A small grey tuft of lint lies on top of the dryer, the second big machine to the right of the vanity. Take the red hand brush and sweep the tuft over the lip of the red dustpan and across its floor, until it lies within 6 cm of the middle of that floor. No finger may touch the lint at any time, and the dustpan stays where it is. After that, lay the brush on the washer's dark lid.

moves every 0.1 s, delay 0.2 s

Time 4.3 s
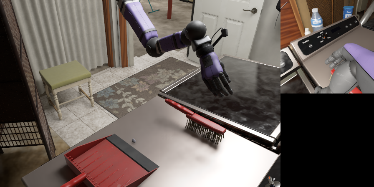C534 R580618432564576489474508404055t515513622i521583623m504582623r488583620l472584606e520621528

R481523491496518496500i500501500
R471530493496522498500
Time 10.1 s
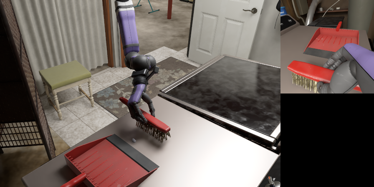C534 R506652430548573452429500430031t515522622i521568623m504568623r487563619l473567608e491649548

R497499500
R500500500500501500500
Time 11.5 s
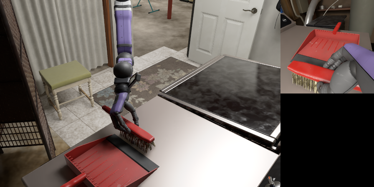C534 R490655418551573455433502426031t515522622i521568623m504568623r487563619l473567608e480647542

R481496476500495500500
R481496476499495500500
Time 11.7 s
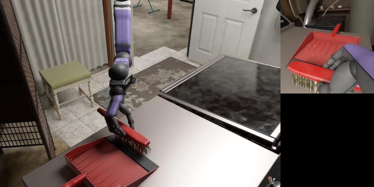C534 R486654413552573456433502426031t515522622i521568623m504568623r487563619l473567608e478645538

R483497476499496500500
R483498476500497501500
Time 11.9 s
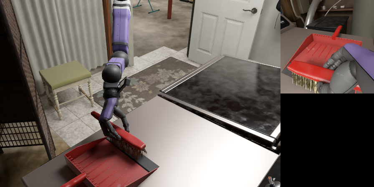C534 R482653408553573458436502423031t515522622i521568623m504568623r487563619l473567608e474641533

R484499475500498501500
R484499474500498500500
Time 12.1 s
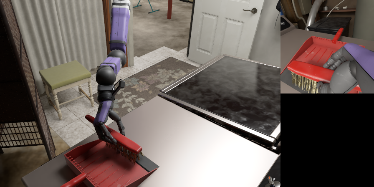C534 R478653403554573459438502421031t515522622i521568623m504568623r487563619l473567608e471637529

R484499475500497500500
R486498480
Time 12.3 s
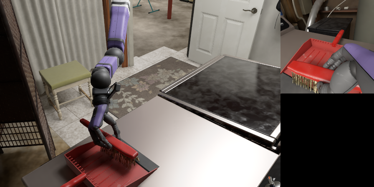C534 R475653398555574460440502420031t515522622i521568623m504568623r487563619l473567608e468633524

R490499486500499500500
R495500493
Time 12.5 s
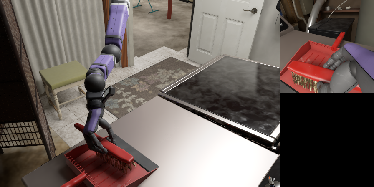C534 R471653392556573461442502419031t515522622i521568623m504568623r487563619l473567608e465626519

hold
hold
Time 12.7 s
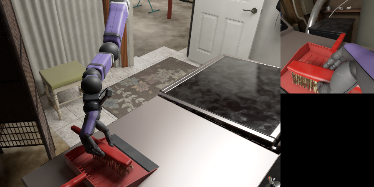C534 R470653390556573462442502418031t515522622i521568623m504568623r487563619l473567608e464622516

Rt500516496m501494498
R500499499
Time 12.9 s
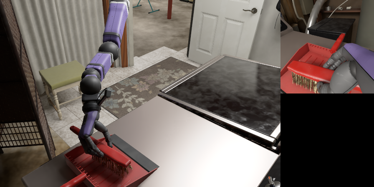C534 R470653390556573462442502418031t515522622i521568623m504568623r487563619l473567608e463621515

hold
R501496501
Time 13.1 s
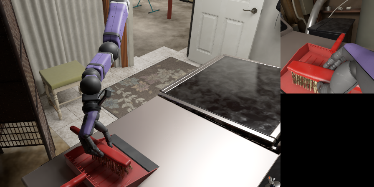C534 R470653390556573462442502419031t515522622i521568623m504568623r487563619l473567608e463621515

R503491504
R509484509
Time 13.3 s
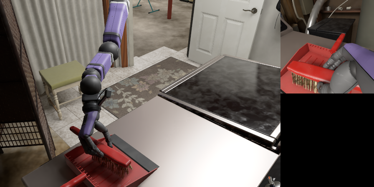C534 R470653390556573462442502419031t515522622i521568623m504568623r487563619l473567608e463621515

R517477514
R527480520500499500500
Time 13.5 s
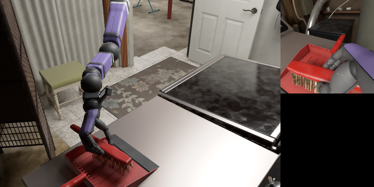C534 R471650391556573462442502419031t515522622i521568623m504568623r487563619l473567608e464622516

R537488525500498500500
R543496528500497499500
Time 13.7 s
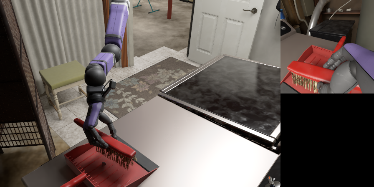C534 R475645394556573461442501419031t515522622i521568623m504568623r487563619l473567608e465625518

R546498529499497499500
R546499529499497500500
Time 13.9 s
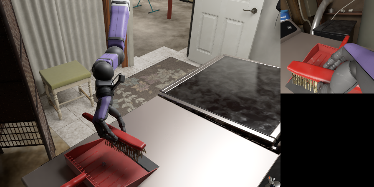C534 R484644400556574462443502418031t515522622i521568623m504568623r487563619l473567608e469630521

R547500530500496500500
R546499529
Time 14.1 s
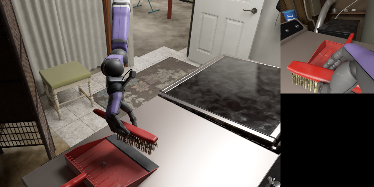C534 R494643406558573463445501417031t515522622i521568623m504568623r487563619l473567608e473635526

R546499529499497499500
R547500529499497499500
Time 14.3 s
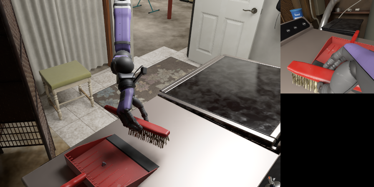C534 R504643413558573464447501415031t515522622i521568623m504568623r487563619l473567608e478639531

R546500529499497500500
R547499529499497500500
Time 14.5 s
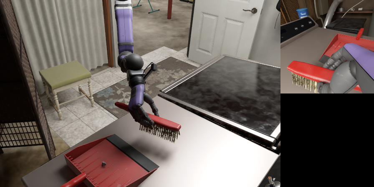C534 R514643419560572465449501414031t515522622i521568623m504568623r487563619l473567608e483643535

R546500529500497500500t502516496i500492499m500494498
R546499529500497500500
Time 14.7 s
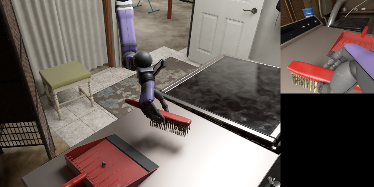C534 R524643425560572466451500413031t515522622i521568623m504568623r487563619l473567608e488645540

R547499529500497500500
R547500529499498499500
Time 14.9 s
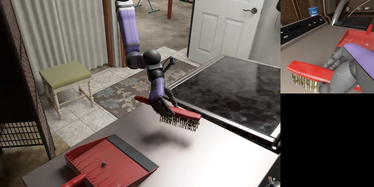C534 R534643432561572467453500412031t515522622i521568623m504568623r487563619l473567608e493647544

R546499529499498499500
R545500529500497500500
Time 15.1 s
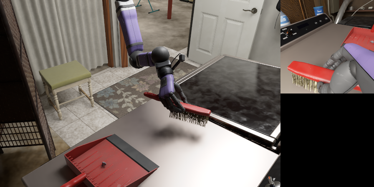C534 R545643438562572468455500411031t515522622i521568623m504568623r487563619l473567608e498647547

R546499528500497500500
R546500529500498500500
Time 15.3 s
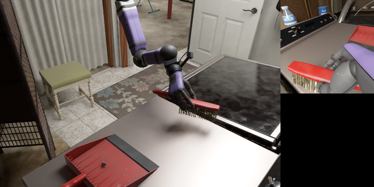C534 R555643444563571469456499410031t515522622i521568623m504568623r487563619l473567608e503648550

R546499529499498500500
R546499529500497500500
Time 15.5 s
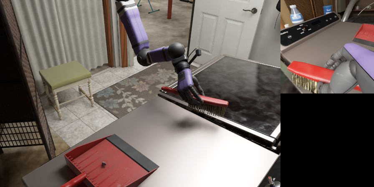C534 R565643451564571470458499409031t515522622i521568623m504568623r487563619l473567608e508647552

R546500529500497500500
R542499526499497500500
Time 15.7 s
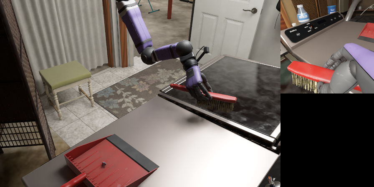C534 R575643457564571470460498409031t515522622i521568623m504568623r487563619l473567608e514646555

R534501522500497500500
R526502516
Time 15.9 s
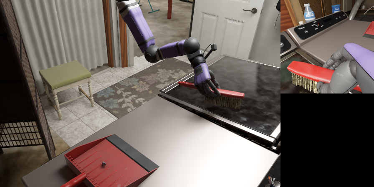C534 R585643463565571472462498408031t515522622i521568623m504568623r487563619l473567608e519644557

R519505512
R515509509
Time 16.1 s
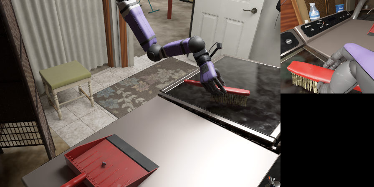C534 R592643467565571473463498407031t515522622i521568623m504568623r487563619l473567608e522643559

R513511507
R511512507
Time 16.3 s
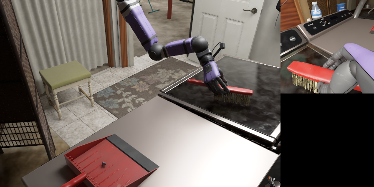C534 R596645470565571473463498407031t515522622i521568623m504568623r487563619l473567608e524642560

R509511505
R506508503
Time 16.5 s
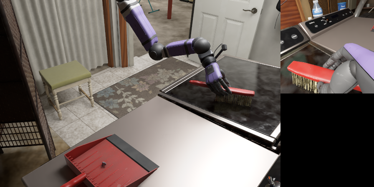C534 R599648471565571473463498407031t515522622i521568623m504568623r487563619l473567608e525642562

hold
hold
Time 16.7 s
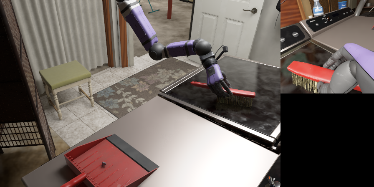C534 R601650472565571473463498407031t515522622i521568623m504568623r487563619l473567608e525643562

R500499500
hold
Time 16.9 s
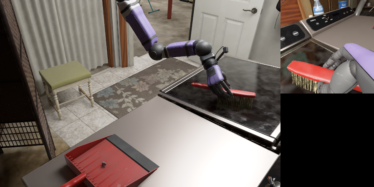C534 R601651472565571473463498407031t515522622i521568623m504568623r487563619l473567608e525643563

R500500500t501508498i500496499m500497499
Rt499500500i500499500m500501500r500501500
Rt500498500i500502500m500502500r500502500l500502500
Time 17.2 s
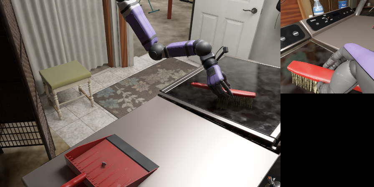C534 R601651472565571473463498407031t515522622i521568623m504568623r487563619l473567608e525643563

Rt500498500i500503500m500503500r500503500l500503500
R500500500t501497500i500504500m500504500r500504500l500505500
